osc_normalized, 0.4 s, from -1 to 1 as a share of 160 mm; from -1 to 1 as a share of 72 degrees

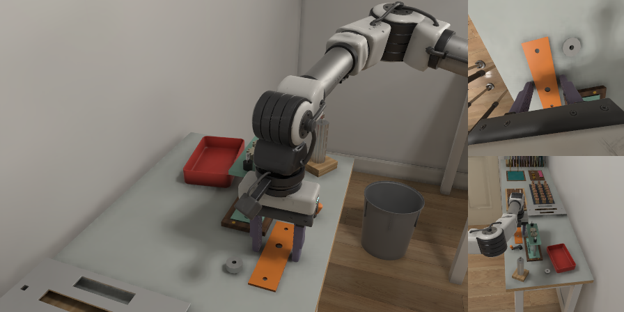R 643 286 13, 0 0 -100, 99 16 0, 54. Base. Camera 449 726 451, 46 -74 -49, -86 -51 -2

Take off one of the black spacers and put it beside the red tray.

[0.016, -0.025, 0.405, -0.005, 0.002, 0.000, 0.53, 0.000, 0.000, 0.000]
